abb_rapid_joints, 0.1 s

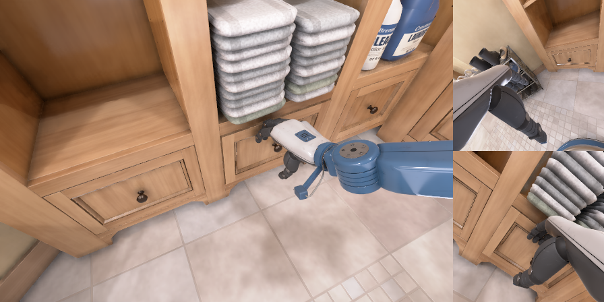R joints -21 26 3 77 123 25 -78, 476 -659 186, 31 -25 -92, 70 -59 40, 110, tips 21 0 177, 30 132 178, 6 132 178, -18 133 173, -39 134 152. L joints -10 -6 -48 134 -37 -99 28, 411 -67 566, 0 0 -100, -100 0 0, 136, tips 21 15 175, 30 -148 177, 6 -149 178, -18 -150 173, -40 -147 146. Torso joints 240. Camera 429 -221 709, 27 -59 -76, -93 -37 -5
T_ROB_R: MoveAbsJ [-21.0,25.8,3.4,76.8,123.4,25.4,-77.8], vmax, fine, tool0;
T_ROB_R: g_MoveTo 110.4;
T_ROB_R: Set_thumb [21.0,0.4,176.9];
T_ROB_R: Set_index [30.1,132.0,178.3];
T_ROB_R: Set_middle [5.9,132.2,177.8];
T_ROB_R: Set_ring [-17.6,132.6,172.8];
T_ROB_R: Set_little [-39.2,134.4,152.2];
T_ROB_L: MoveAbsJ [-9.7,-6.1,-48.3,133.6,-36.8,-99.2,28.1], vmax, fine, tool0;
T_ROB_L: g_MoveTo 136.3;
T_ROB_L: Set_thumb [21.3,15.4,175.3];
T_ROB_L: Set_index [29.9,-148.5,177.0];
T_ROB_L: Set_middle [5.6,-149.0,177.9];
T_ROB_L: Set_ring [-17.8,-150.0,172.6];
T_ROB_L: Set_little [-39.9,-147.0,145.9];
Set_torso [239.8];

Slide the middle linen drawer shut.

T_ROB_R: MoveAbsJ [-20.4,26.4,3.2,76.3,124.1,25.1,-78.1], vmax, fine, tool0;
T_ROB_R: g_MoveTo 113.8;
T_ROB_R: Set_thumb [21.0,0.5,176.9];
T_ROB_R: Set_index [30.1,132.1,178.3];
T_ROB_R: Set_middle [5.6,139.2,177.2];
T_ROB_R: Set_ring [-17.6,132.2,172.8];
T_ROB_R: Set_little [-38.9,134.3,152.5];
